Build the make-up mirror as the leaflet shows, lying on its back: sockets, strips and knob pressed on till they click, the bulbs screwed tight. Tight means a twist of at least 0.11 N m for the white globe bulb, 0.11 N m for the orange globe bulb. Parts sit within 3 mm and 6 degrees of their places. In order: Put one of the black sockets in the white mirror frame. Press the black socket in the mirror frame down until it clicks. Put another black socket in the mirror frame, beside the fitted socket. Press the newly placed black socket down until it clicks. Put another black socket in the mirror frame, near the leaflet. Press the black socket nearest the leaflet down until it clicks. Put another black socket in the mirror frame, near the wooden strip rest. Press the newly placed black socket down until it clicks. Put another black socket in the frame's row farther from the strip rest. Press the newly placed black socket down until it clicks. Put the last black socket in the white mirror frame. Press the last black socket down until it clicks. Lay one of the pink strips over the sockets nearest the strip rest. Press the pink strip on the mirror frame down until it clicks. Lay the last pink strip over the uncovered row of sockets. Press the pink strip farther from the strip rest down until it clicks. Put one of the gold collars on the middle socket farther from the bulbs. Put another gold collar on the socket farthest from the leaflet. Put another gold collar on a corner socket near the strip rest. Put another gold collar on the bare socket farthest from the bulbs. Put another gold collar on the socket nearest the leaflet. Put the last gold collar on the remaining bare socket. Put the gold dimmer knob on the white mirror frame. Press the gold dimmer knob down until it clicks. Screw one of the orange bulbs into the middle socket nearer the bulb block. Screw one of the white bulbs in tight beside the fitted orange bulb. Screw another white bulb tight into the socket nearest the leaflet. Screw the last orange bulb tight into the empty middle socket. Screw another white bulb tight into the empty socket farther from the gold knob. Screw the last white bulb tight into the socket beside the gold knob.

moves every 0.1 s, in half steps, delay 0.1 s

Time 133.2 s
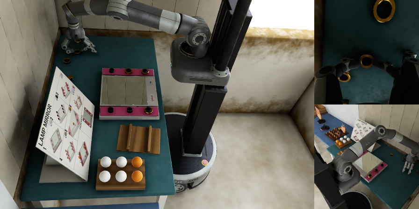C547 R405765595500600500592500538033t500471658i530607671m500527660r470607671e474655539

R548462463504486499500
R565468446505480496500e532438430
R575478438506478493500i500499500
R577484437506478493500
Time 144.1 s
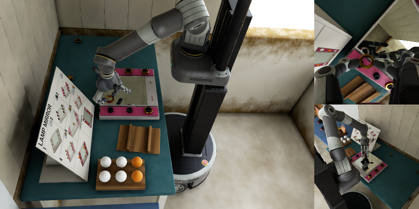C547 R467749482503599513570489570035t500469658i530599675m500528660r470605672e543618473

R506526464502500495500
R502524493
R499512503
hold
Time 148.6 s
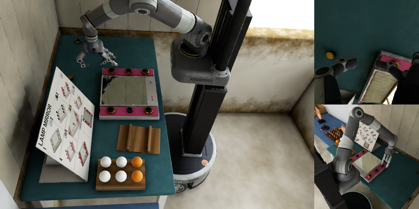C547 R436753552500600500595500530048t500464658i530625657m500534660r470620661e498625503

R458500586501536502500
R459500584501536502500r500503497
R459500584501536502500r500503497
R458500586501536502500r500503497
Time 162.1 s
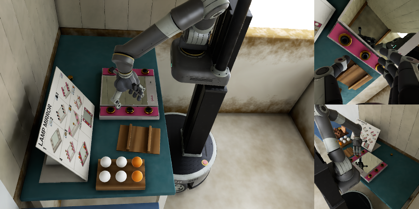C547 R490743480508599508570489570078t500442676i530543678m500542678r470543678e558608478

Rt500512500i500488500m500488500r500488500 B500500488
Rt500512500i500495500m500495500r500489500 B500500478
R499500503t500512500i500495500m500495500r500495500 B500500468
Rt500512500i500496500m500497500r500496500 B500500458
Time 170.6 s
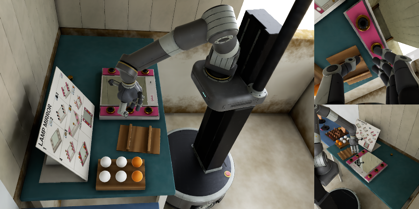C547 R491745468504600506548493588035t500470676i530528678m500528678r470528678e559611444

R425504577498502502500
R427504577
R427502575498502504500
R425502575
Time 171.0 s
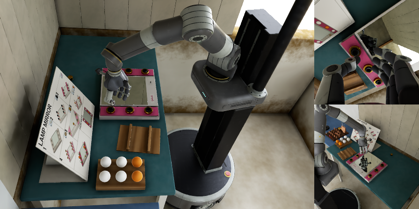C547 R474746485504600505549494587035t500470676i530528678m500528678r470528678e542616451

R423504573498502502500
R421504571498504502500
R420504569
R418504567498504502500
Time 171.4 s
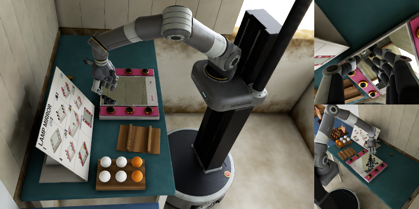C547 R456747502503600503551496586035t500470676i530528678m500528678r470528678e527624461

R414504563498504504500
R414504561498506504500
R414504559
R412504557498506502500
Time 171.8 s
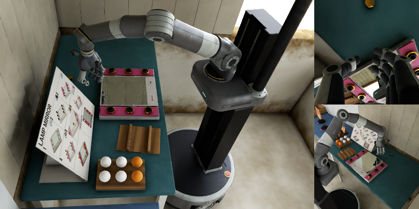C547 R437748516502600502554497584035t500470676i530528678m500528678r470528678e514635473

R412504555498506504500
R416504551498506504500
R429504543498506504500
R443508534
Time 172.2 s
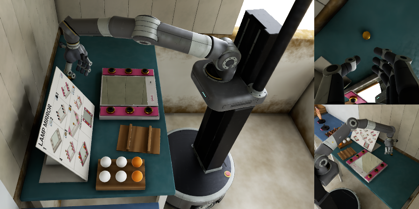C547 R418749529501600501557499582035t500470676i530528678m500528678r470528678e503651489

R449510530500504502500
R463518521
R482526511
R494520500
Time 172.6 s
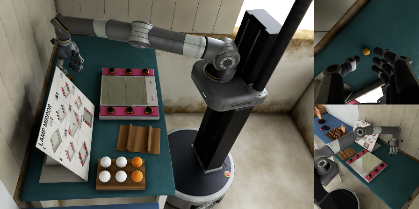C547 R407752536501600501560499580035t500470676i530528678m500528678r470528678e499667504

hold
R500500500498500502500
R500500500
R500500502
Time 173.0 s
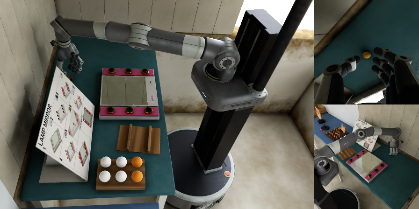C547 R407755536500600500559500580035t500470676i530528678m500528678r470528678e499669505

R500500500
hold
R500498498
hold
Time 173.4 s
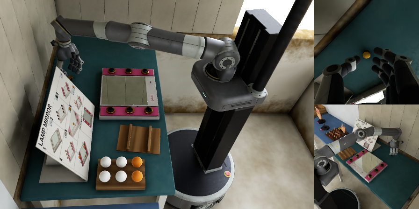C547 R407755536500600499560500580035t500470676i530528678m500528678r470528678e499668505

hold
R500508500
R500516498
R500528498502500500500
R500536498
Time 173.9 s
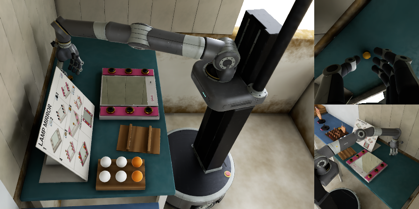C547 R407756536500600500560500580035t500470676i530528678m500528678r470528678e499669505

R500532498t500503500i500498500m500499500r500498500
R500518500i500497500m500497500r500497500
R500508500t500505500i500495500m500495500r500495500
R500504500t500505500i500495500r500495500
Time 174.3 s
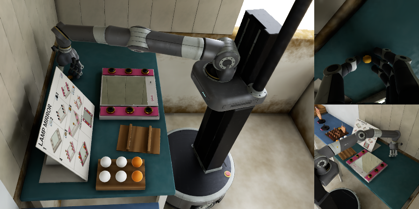C547 R407763535500600500559500580032t500472676i530527678m500527678r470526678e499673505

R500502500t500505500i500495500m500495500r500495500
Rt500502500i500499500m500499500r500499500
Rt500505498i500498499m500497499r500498499
Rt500509496i500497498m500495498r500497498
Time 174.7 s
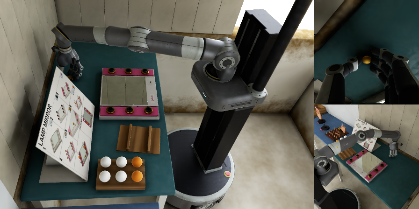C547 R407763535500600500560500580025t500475676i530521678m500523678r470521678e498673505

R500498500t500510496i500496498m500494498r500496498
R502486500t500509497i500496499m500492498r500496499
R508474500t500507498m500491497
R526474499m500490497
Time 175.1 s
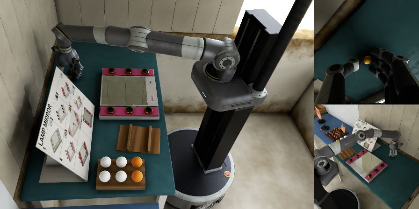C547 R407762535500600500560500580023t500479674i530518676m500525678r470518676e499672505

R544480498m500489497r500499500
R554482496i500499500e514432445
R564482498r500499500e520432445
R578484497
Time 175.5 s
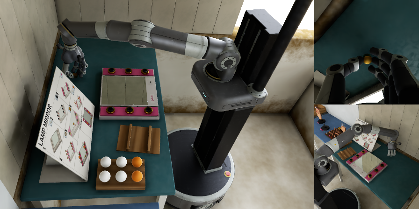C547 R415757535500600500560500580022t500479674i530516676m500525678r470516676e501658495

R590486497
R598484494
R604484496
R606486496
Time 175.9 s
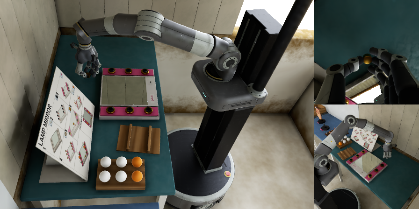C547 R434754534499600500559500580022t500479674i530516676m500525678r470516676e508640484

R606490496
R604490496
R606490496
R606490496
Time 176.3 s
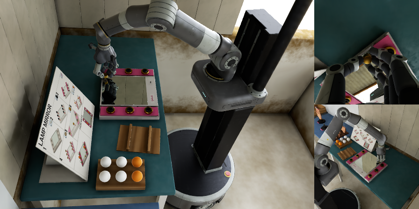C547 R458751533499600500559500580022t500479674i530516676m500525678r470516676e519625479

R604492496
R604492496m500488496
R604492496
R604490496
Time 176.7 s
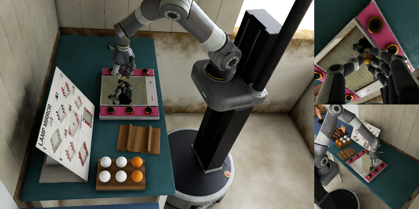C547 R482749532499600500560500580022t500479674i530516676m500525678r470516676e530612479

R604490496
R604492496
R602494496
R596498497
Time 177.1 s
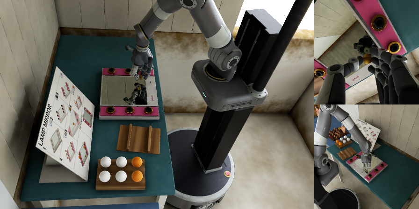C547 R505747531499600500559500580022t500479674i530516676m500524678r470516676e542601481

R578506497
R542520498
R512526500
R500516500
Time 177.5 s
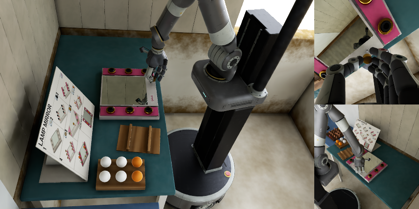C547 R522749530499600500559500580022t500479674i530516676m500524678r470516676e549596486

hold
hold
R500500502
hold
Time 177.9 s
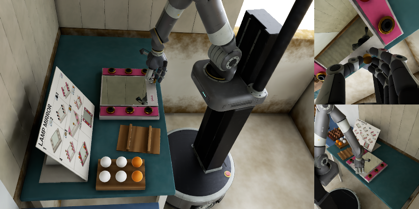C547 R522751530500600500559500580022t500479674i530516676m500524678r470516676e547597486

hold
hold
R486500507502500496500
R472502513506500494500
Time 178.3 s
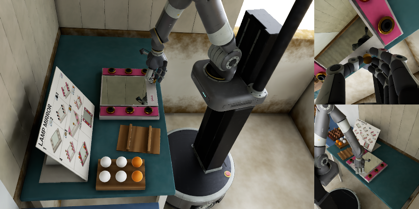C547 R522751531500600500560499580022t500479674i530516676m500524678r470516676e547597486

R478504509
R494506502502500498500
R502506500
R500506500
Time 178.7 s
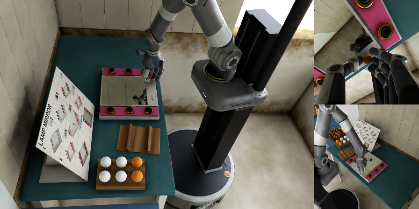C547 R518752532504600503560495580022t500479674i530516676m500524678r470516676e543601483

R500508500t500506499m500487496
R500508500t500504499m500490497
R500508500t500502500m500497499
R500508500t500501499m500501500
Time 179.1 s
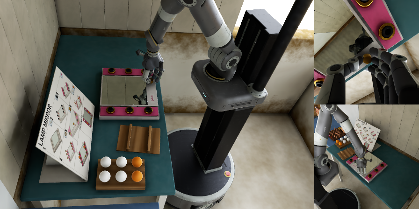C547 R518754532503600503560495580023t500478675i530516676m500524678r470516676e541602483

R500506500
Rt500501499
hold
Rm500498500
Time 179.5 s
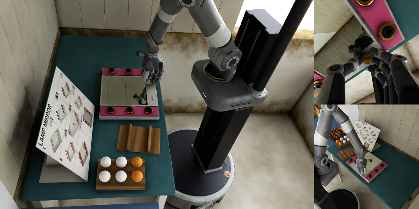C547 R518755532503600503560495580025t500478675i530516676m500526678r470516676e540602483

hold
hold
Rm500497499
Rt500495500i500506500m500503499r500506500
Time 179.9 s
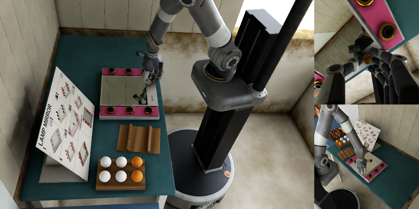C547 R518755532503600503560495580025t500478675i530516676m500526679r470516676e540602483

R500498502m500504499
R500492502498500502500t500494499i500505500m500505499r500505500
R502484502494500506500t500497500i500505501m500501500r500505501
R502478500t500498501i500505501m500499500r500505501
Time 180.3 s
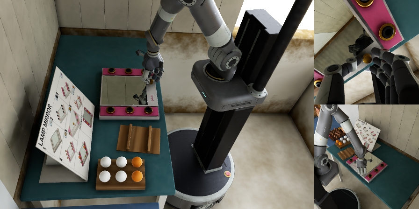C547 R518754533502600502559497580033t500473674i530521676m500530678r470521676e541601484

R496474494t500498502i500505502r500505502
R487480484504500498500m500498500r500504501
R483490479506500496500i500502501
R483498479506500496500
